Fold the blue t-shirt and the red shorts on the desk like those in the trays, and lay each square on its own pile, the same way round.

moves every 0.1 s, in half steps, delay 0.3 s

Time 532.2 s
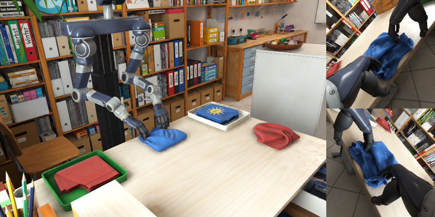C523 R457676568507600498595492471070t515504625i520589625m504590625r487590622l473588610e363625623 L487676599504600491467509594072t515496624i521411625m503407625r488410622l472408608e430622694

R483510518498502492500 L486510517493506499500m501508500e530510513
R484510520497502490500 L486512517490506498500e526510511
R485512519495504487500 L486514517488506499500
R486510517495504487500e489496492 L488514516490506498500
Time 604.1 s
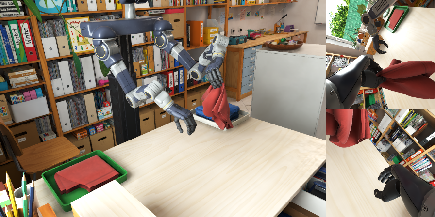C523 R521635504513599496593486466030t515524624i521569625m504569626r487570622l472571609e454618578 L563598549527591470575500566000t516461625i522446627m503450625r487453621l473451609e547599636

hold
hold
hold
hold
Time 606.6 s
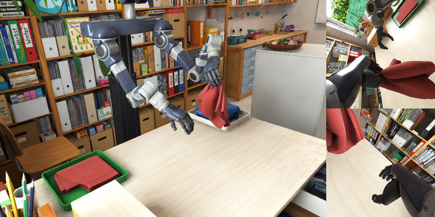C523 R516634505519597513590488458059t515510624i521584625m504584626r487585622l472587609e455617577 L560597550529594480556500583000t516461625i523447626m503450625r487453621l473451609e545601636

R483498507517508493500 L488498507503478505500
R484498509517508493500 L489498508502476504500
R485498510517506493500 L489498508502476504500
R485500510517506493500 L489498508502478504500
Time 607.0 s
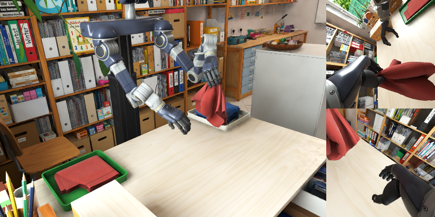C523 R514633507523595523588490453059t515510624i521584625m504584626r487585622l472587609e455617576 L558597551529595486543500590000t515461625i523447626m503450625r487453621l473451609e543603635

R485500510517506493500 L489498508502478504500
R485500510517506493500 L489498508500478504500
R486500512516506491500 L489498508501478506500
R486502512516506491500 L490498510503478505500
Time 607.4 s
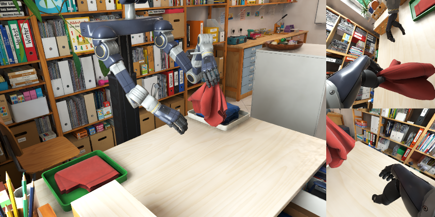C523 R512632508529590533585492448059t515510624i521584625m504584626r487585622l472587609e454617576 L556597553528596492527500596000t515461625i523447626m503450625r487453621l473451609e542603634

R487502514516506491500 L491498509500476504500
R488500511516506491500 L491498509500476504500
R489500513516506491500 L490498510500478504500
R487502514515506490500 L490498510500478504500
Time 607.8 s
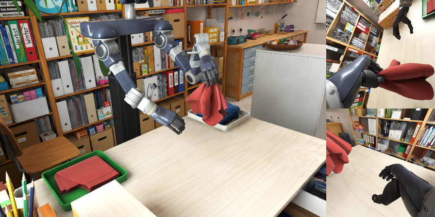C523 R509632511537583543582494442059t515510624i521584625m504584626r487585622l472587609e454618576 L554597554524597498508500600000t515461625i523447626m503450625r487453621l473451609e541604633

R488502516515506490500 L491500509500478504500
R488502516515508490500e515490490 L491498509500478504500
R487502514517508489500 L491498509500476504500
R488502516517506489500 L491498509499476503500
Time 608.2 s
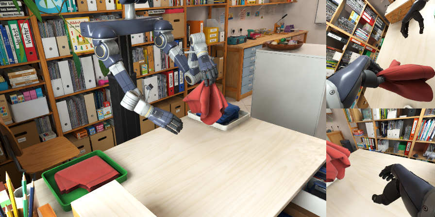C523 R507631513544574550579495438059t515510624i521584625m504584626r487585622l472587609e452618578 L553597556521598502490500600000t515461625i523447626m503450625r487453621l473451609e539605632

R489502517515506490500 L492498511499478503500
R489502517515506490500 L492498511498478505500
R489502517515506490500 L492498511498478505500
R490504519514506488500 L492498511499478503500
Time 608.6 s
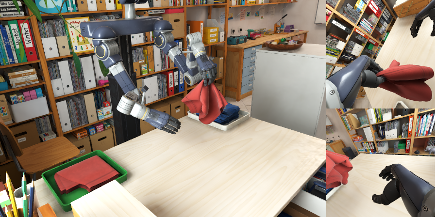C523 R505631515551566555575497434059t515510624i521584625m504584626r487585622l472587609e452619580 L552596558517598504475500597000t515461625i523447626m503450625r487453621l473451609e538605631

R492502518514506488500 L492498511499476503500
R493504520514506488500 L492498511497476504500
R490504519514506488500 L492498511497478504500
R490504519512506489500 L492498511499482503500
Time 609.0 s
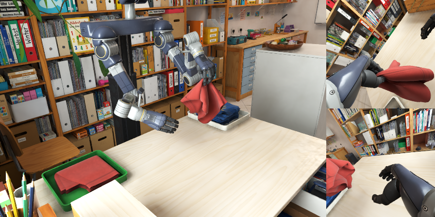C523 R503631519559554560572498430059t515510624i521584625m504584626r487585622l472587609e449621584 L550596560513599506457500590000t514461625i523447626m503449625r487453621l473451609e536606630

R493502517510506490500 L494498510499482503500
R495504516510504493500 L495498507499486503500
R494504514508504494500 L495498507498488501500
R495504512506504494500 L497498506498490501500t505465483
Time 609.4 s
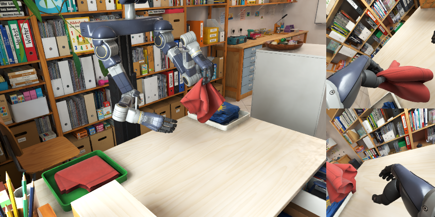C523 R502631522565544562569499428059t515510624i521584625m504584626r487585622l472587609e446623588 L549596561509599506444500583000t514461625i523447626m502449625r487453621l473451609e535606628

R497504511504502495500
R498502510 L497500504500496500500
R498502508 L497500504500498500500
hold
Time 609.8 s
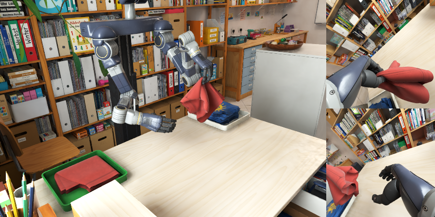C523 R501631524570535562567500425059t515510624i521584625m504584626r487585622l472587609e443624590 L549595563507600506435500576000t514461625i523447626m502449625r487453621l473451609e534606628

hold
hold
hold
R499502507
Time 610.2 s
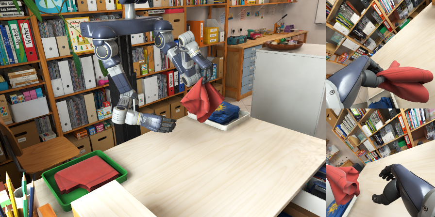C523 R501631524570534563567500425059t515510624i521584625m504584626r487585622l472587609e443624591 L549596563507600506434500575000t514461625i523447626m502449625r487453621l473451609e534606627

L496500505
R499502507
L497500504
hold
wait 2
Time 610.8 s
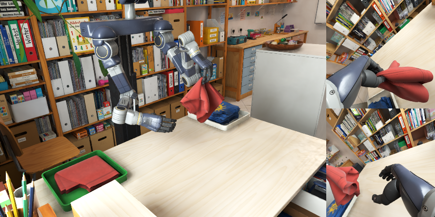C523 R501631524570534563567500425059t515510624i521584625m504584626r487585622l472587609e443624591 L548596563507600506434500575000t514461625i523447626m502449625r487453621l473451609e534606628

hold
hold
hold
hold
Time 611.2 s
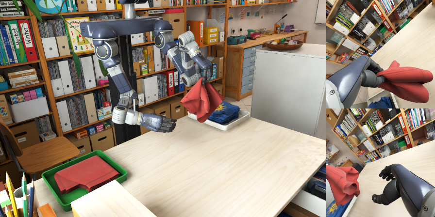C523 R501631525570534563567500425059t515510624i521584625m504584626r487585622l472587609e443624591 L549596563507600506434500575000t514461625i523447626m502449625r487453621l473451609e534606628

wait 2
R498500508498500501500 L496500502500502500500
R496498509497498504500 L496500500
R495498512496496505500 L496500500500504500500
R492496511496494505500 L497500499500506500500
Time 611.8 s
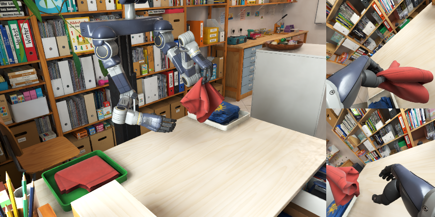C523 R501631525570534563567500425059t515510624i521584625m504584626r487585622l472587609e443624591 L549596563507600506434500575000t514461625i523447626m502449625r487453621l473451609e534606628

R491494514495494507500 L497500499500506500500
R491492514491492509500 L496500497500508500500
R491492516490490510500 L495498498501510497500
R491490516489490508500 L495500498501510497500
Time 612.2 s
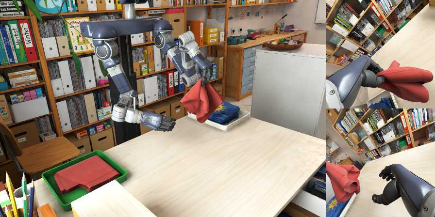C523 R501630525567538563569500427059t515510624i521584625m504584626r487585622l472587609e443624590 L548596563507600506436500577000t514461625i523447626m502449625r487453621l473451609e534606628

R491488516488488511500 L494500497500510500500
R489486517486486512500 L495500496500512500500
R490486519484486513500 L495500496500514500500e513490500
R488486520483486511500 L495500496502514499500
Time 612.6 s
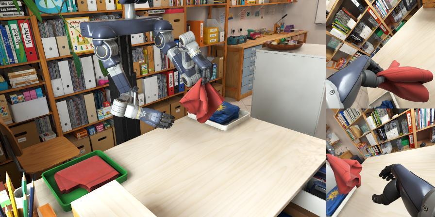C523 R499628528559548565574500433059t515510624i521584625m504584626r487585622l472587609e443624589 L548596561508600505441500581000t514461625i523447626m502449625r487453621l473451609e534606628

R488486520483484511500 L495500496501514497500
R488486520482484512500 L494500494499514498500
R491486521482484512500 L493502495500514500500
R491486521482486509500 L494502497500514500500
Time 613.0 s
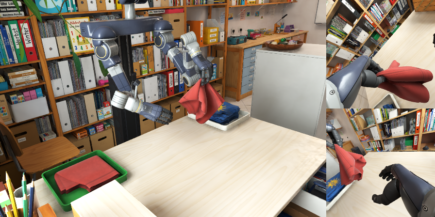C523 R496625531547561564581500441059t515510624i521584625m504584626r487585622l472587609e445623586 L548596560509599505450500586000t514461625i523447626m502449625r487453621l473451609e535606629

R490486519482486509500 L495502496500514500500
R490488519482484509500 L495502496499514498500
R491486521480484509500 L494500494501514497500
R491486521480484509500e510492476 L494500494502514499500
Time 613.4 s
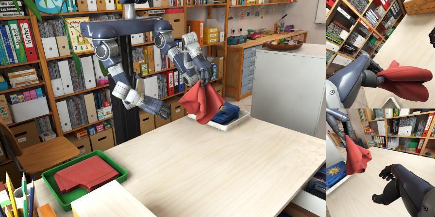C523 R494622534533573559587500451059t515510624i521584625m504584626r487585622l472587609e445623585 L547596558510599504459500591000t514461625i523447626m502449625r487453621l473451609e536606629

R490488519481484508500e493498470 L493502495500514500500
R490490519480484506500e482500467 L494502497499514498500
R492488518480484506500e481500465 L494502497499514498500
R492488518480484506500e486498465 L494500494500514500500
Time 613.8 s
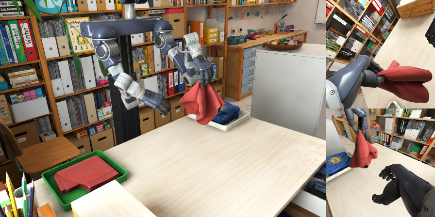C523 R492619537522583552592500461059t515510624i521584625m504584626r487585622l472587609e445623583 L547597557511599504468500595000t515461625i523447626m502449625r487453621l473451609e536606629

R492488518480484504500e488496465 L494502494500514500500
R493490520480484504500e489496467 L495502496501514497500
R493490520480484504500e491496466 L495502496501514497500
R492490518480484504500e492494468 L495500496500514500500
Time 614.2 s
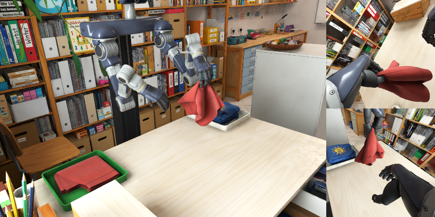C523 R490617541511591539596500474059t515510624i521584625m504584626r487585622l472587609e438624579 L546597555512599502479500598000t515460625i523447627m502449625r487453621l473451609e536606630

R493490517479484502500e495494469 L494500494500514500500
R493490517480484501500e496494471 L494502494499514498500
R493490517480484501500e499494473 L493502495499514498500
R494490519479484500500e500492475 L494502497500514500500
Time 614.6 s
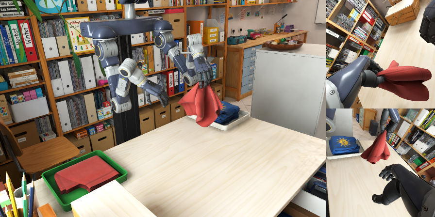C523 R488614544503597525599500486059t515510624i521584625m504584626r487585622l472587609e433625575 L546598553513599501490500599000t515460625i523447627m502449625r487453621l473451609e537605630

R495490521479484500500e503494480 L495502496500514500500
R497492520479484500500e507494483 L495502496500514500500
R498492522478484498500 L495502496500514500500
R500492525478484498500 L495502496499514498500
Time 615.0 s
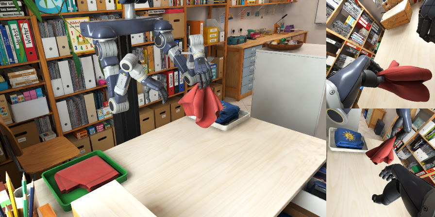C523 R487612546500600509600500498059t515510624i521584625m504584626r487585622l472587609e430625573 L545598551514599500500500600000t515460625i523446627m502449625r487453621l473451609e537605630

R503490526478484498500 L494502494499514498500
R503492526478484498500 L493502495500514500500
R505494527480484497500 L493502495500514500500
R506494528479482495500 L495504496499514498500
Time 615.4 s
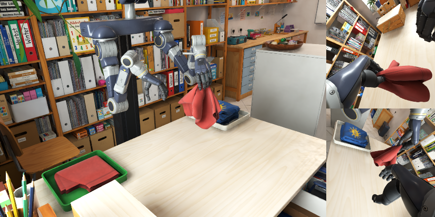C523 R487610550501600493600500510059t515510624i521584625m504584626r487585622l472587609e429625573 L545599549515599498511500599000t515460625i523446627m502449625r487453621l473451609e538604630

R507492530479482495500 L495504496499514498500
R507492530479484495500 L494504497500514500500
R510494531481484494500 L493502495500514500500
R512494530480484493500 L494502494499514498500
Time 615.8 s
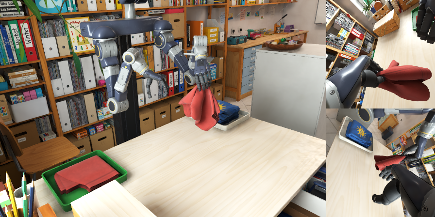C523 R489608554505597477598500522059t515510624i521584625m504584626r487585622l472587609e429625575 L544600548515599496521500598000t515460625i523446627m502449625r487453621l473451609e538604629

R513496532480484493500 L494502494499514498500
R513496532480484493500 L495504496500514500500
R513496534480482493500 L494504497500516500500
R514496535481482490500 L494504497500514500500
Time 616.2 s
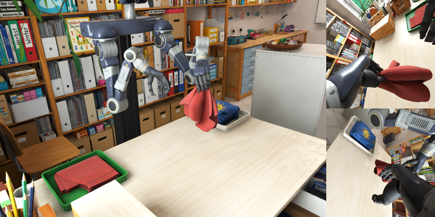C523 R491606560513592464594500534059t515510624i521584625m504584626r487585622l472587609e428626577 L543600546515599495531500595000t515460625i523446627m502449625r487453621l473451609e539603629

R514496535481484490500 L494504494499514498500
R516496534481484490500 L494504494499514498500
R516498534481484490500 L493504495500514500500
R515500533484484491500 L494504497500512500500
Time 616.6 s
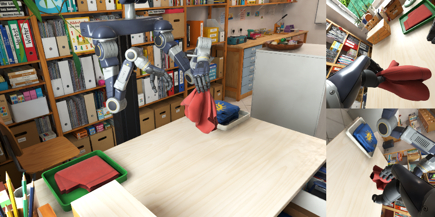C523 R495604566524585454589500546059t515510624i521584625m504584626r487585622l472587609e425627581 L543601544515599493541500591000t515460625i523446627m502449625r487453621l473451609e539602628

R514500531485486490500 L495502496499512498500
R513500529486488491500 L496502497499512498500
R511502526489488492500 L495502498500510500500
R511502524489490492500 L495502498500508500500
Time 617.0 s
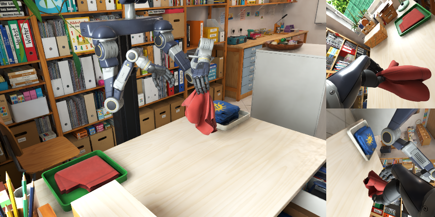C523 R499603572536576446583500556059t515510624i521584625m504584626r487585622l472587609e421628586 L542602542514599491550500587000t515460625i523446627m502449625r487453621l473451609e539601627

R509502520492492493500 L495502498500506500500
R508502519493492495500 L496502500500506500500
R506502515493494495500
R503502514495496496500 L496502502500504500500
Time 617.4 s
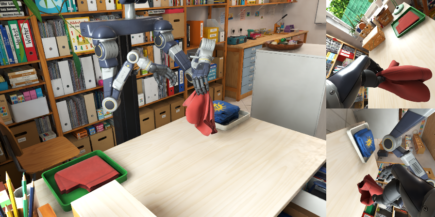C523 R502602575545570444578500562059t515510624i521584625m504584626r487585622l472587609e416628590 L542603541514598490556500583000t515460625i523446627m502449625r487453621l473451609e540600627

hold
L496500502
hold
hold
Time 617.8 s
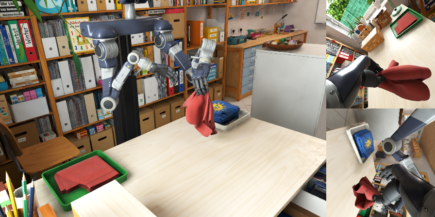C523 R505602578550565443575500566059t515510624i521584625m504584626r487585622l472587609e414628592 L542603541514599490559500581000t515460625i523446627m502449625r487453621l473451609e540600626

hold
hold
R498504508
R498506508
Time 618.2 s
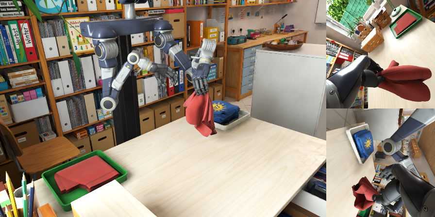C523 R505601578551564443575500566059t515510624i521584625m504584626r487585622l472587609e413628592 L542603540514599490560500580000t515460625i523446627m502449625r487453621l473451609e540600626

hold
hold
hold
hold
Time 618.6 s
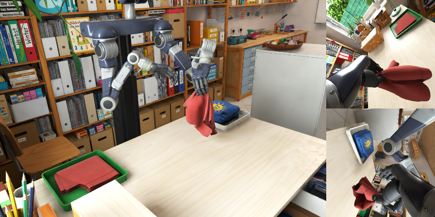C523 R505602578551564443575499566059t515510624i521584625m504584626r487585622l472587609e413628592 L542603540514599490559500580000t515460625i523446627m502449625r487453621l473451609e540600626

hold
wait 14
R498508505499496498500t500503500i500497500m500497500r500498500l500498500
R501512502498494496500t500506500m500498500r500497500l500497500
R503518496499492494500t500502500m500498499
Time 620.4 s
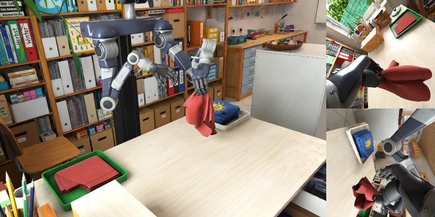C523 R505602578551564443575499566059t515510624i521584625m504584626r487585622l472587609e413628592 L542603540514599490559500580000t515460625i523446627m502449625r487453621l473451609e540600626

R503524494499490489500
R503528489500488487500m500499500
R505530488500488487500
R509530486500488487500
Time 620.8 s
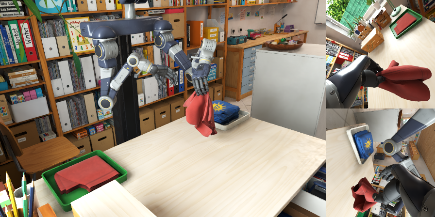C523 R505603577555563445572498569053t515513624i521581625m504582625r487583622l472584610e409627597 L542603540514599490559500580000t515460625i523446627m502449625r487453621l473451609e540600626

R510530485499488489500
R510528485499488489500
R511526487499488489500
R511526487500490491500
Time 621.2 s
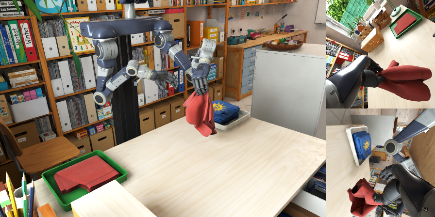C523 R507609574565557450566491575054t515512624i521581625m504581625r487582622l472584609e400624609 L542603541514599490559500580000t515460625i523446627m502449625r487453621l473451609e540600626

R510524485500492491500
R511524487499492494500
R511524487500494496500
R513524486
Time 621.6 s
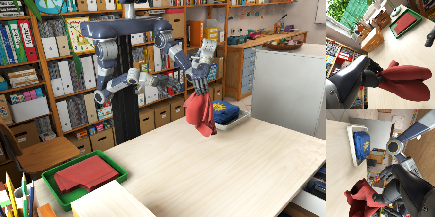C523 R511614570573552455559487580054t515512624i521581625m504581625r487582622l472584609e401624611 L542603540514599490559500580000t515460625i523446627m502449625r487453621l473451609e540600626

R515522485499498498500
R516522487
R516522487
R517520489
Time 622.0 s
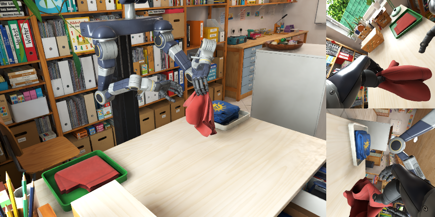C523 R514618566576549458555485582054t515512624i521581625m504581625r487582622l472584609e403625609 L542603540514599490559500580000t515460625i523446627m502449625r487453621l473451609e540600626

R520518491
R523518492
R523518492
R521514493
